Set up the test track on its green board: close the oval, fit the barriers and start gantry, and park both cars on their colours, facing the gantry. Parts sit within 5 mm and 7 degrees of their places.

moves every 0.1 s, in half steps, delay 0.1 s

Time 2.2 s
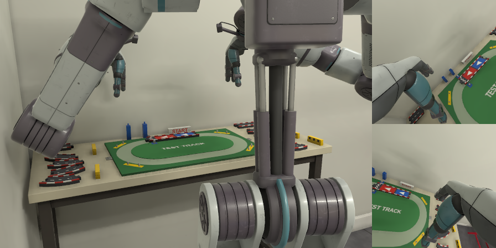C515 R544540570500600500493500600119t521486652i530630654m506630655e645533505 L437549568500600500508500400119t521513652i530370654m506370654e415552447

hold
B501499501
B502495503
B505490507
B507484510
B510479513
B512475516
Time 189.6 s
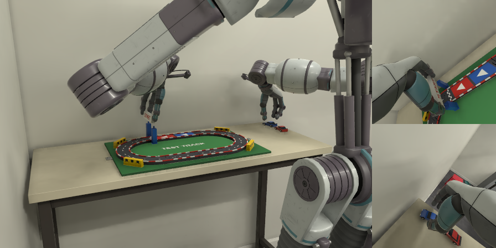C515 R600594653496600509585498552045t521526653i530591655m506591655e670539563 L464578590480598492537500407096t522499654i531388656m504377654e446531461

hold
Lt499484501i497502500m504514501
hold
hold
L501502497503500497500
L500502496505502492500
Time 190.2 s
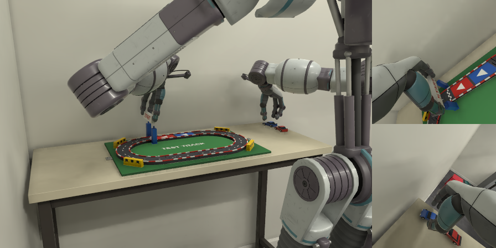C515 R600594653496600509585499552045t521526653i530591655m506591655e670540563 L464578590481598493537500407096t521499654i531388656m505377654e446531460

L500502496507502489500
L498502494507502489500
L500506494507502489500
L498504494507504489500
L500504496507504489500
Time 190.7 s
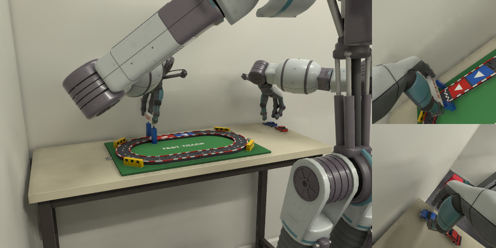C515 R600594653496600509585499552045t521526653i530591655m506591655e670540563 L464579589490600498535502406096t521499654i531388656m505377654e444530455

L500504496505502492500
L501506497
L500506500501500497500
L500510500499496498500
L500510500500494500500
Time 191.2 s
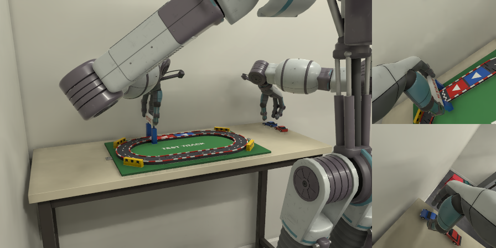C515 R600594653496600509585499552045t521526653i530591655m506591655e670540563 L465580588495600501535503406096t521499654i531388656m505377654e444531452

L500510500500504500500
L499506498500514500500
L497508499500508500500
L500510500502496499500
hold
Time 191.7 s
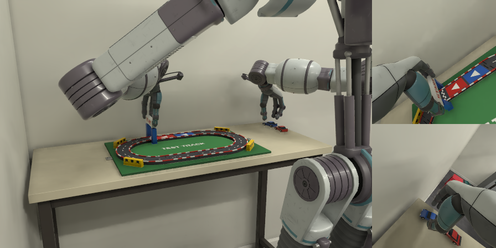C515 R600594653496600509585498552045t521526653i530591655m506591655e670540563 L464582588495600501533503406096t521499654i531388656m505377654e444531452

hold
hold
Lt500488501m502511501
L500500500t500496500i499500500m501504500
Lt500501500i500499500m500499500
hold
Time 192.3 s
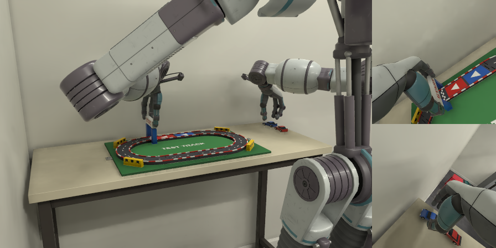C515 R600594653497600509585499552045t521526653i530591655m506591655e670540563 L465582588495600501534503406099t521501654i531388656m505375654e444531452

Lt500501500i500499500
L498498501i500498500m501499500
L498484501t500503500i500496500m501497500
L499468498499498503500t500506500i499490500m501495500
L503458486498498505500t500507500i499488499m500497500
L508464469495498508500i499491498m500499500e485480495
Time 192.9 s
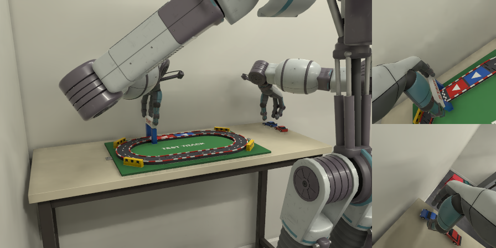C515 R600594653496600509585498552045t521526653i530591655m506591655e670539563 L464578588494600501534503406111t521506654i531379656m506371654e443530452

L513478448490496514500i499498499m500502500e486482486
L516490439488494519500m500503500e491488482
L514500446491494516500m500503500e496494484
L509506462493496511500m500502500
L506520481
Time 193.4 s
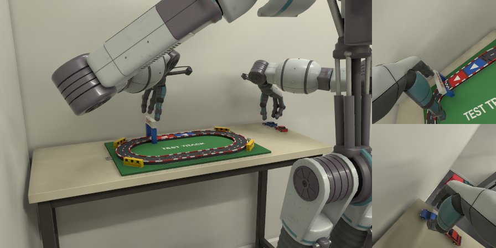C515 R600593653496600509585499552045t521526653i530591655m506591655e670539563 L467574575482598495538502407112t521509653i529380656m506374654e441527447

L500520496m500501500
L500522500
L500522500
L500522500i501492497
L500524500498500501500i501491497
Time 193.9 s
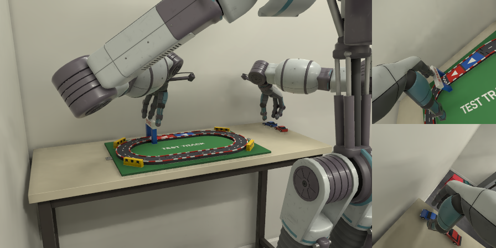C515 R600594653496600509585499552045t521526653i530591655m506591655e670539563 L467578574480598493538501407112t521509653i529380656m506375654e442528447

L499524498i502490496
Li502490496
Li503491496
Li503491496
Li504490495
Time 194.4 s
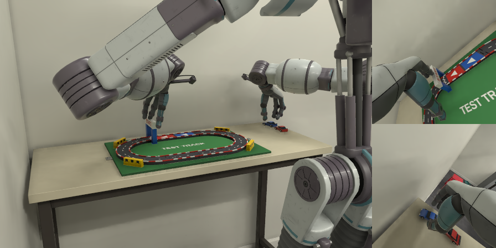C515 R600594652496600509585499552045t521526653i530591655m506591655e670540563 L468579573479598496538504407114t521509653i528376655m506375654e442529445

Li504488494
Li504493495
Li503500499
Li503504502
Li502506503
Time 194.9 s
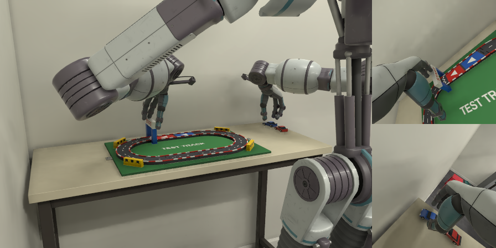C515 R600594653496600509585499552045t521526653i530591655m506591655e670540563 L467580574479598495538504407119t521509653i531362648m506375654e442529446

Li502509504
Li501511505
R499502503 L500506500i501514506
R501512502500496500500 L499492498i500516506
R501520502 L492474496494500496500t501499500m500502500
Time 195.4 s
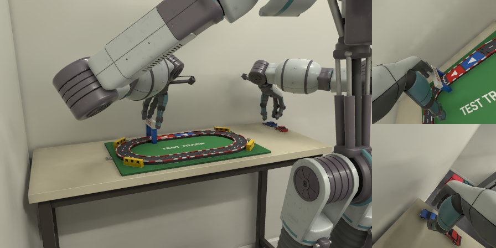C515 R600594653496600509585499553045t521526653i530591655m506591655e670540563 L467580574479598495538504408118t521509653i531366652m506375654e442529446

R501526502500496500500 L463458492497500493500t501497501i499510503
R498524501 L429450488501500491500t500493502i499506501m500503501
R499526498 L401460481502500489500t500500499i499498499m501500500
R499526496t500502500i500498500m500498500 L387474478503500486500t500502499m500499500e461428442
R499520498t500506500i500494500m500495500 L381480478504500483500
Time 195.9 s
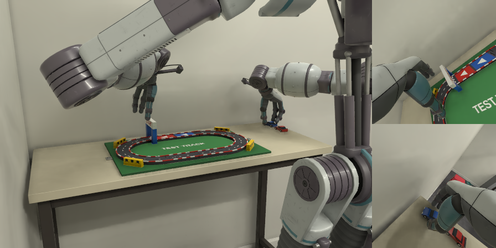C515 R600600653496600508584499555045t521526653i530591655m506591655e670541562 L452570571486599495538501408107t522505654i530379655m506377655e435516438

Rt500509500i500491500m500492500 L383484480507500485500
R500506500t500510500i500490500m500490500 L393494482507500485500
Rt500510500i500494500m500489500 L406506484506500487500
Rt500501500m500495500 L436518488504500492500
Ri500497499m500501500 L466526494
